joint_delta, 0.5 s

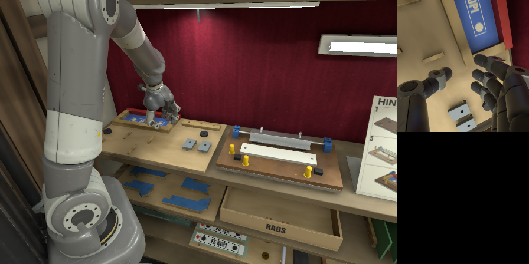R joints -2 15 47 118 -23 41 28, 418 375 86, 15 25 -96, 94 27 21, 37, tips 0 -32 176, 30 28 178, 0 28 178, -30 28 178. Torso joints 628. Camera 116 -448 582, 42 73 -54, 85 -52 -5

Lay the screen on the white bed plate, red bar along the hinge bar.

R291652471303311754452501t500501500i500501500m500502500r500501500
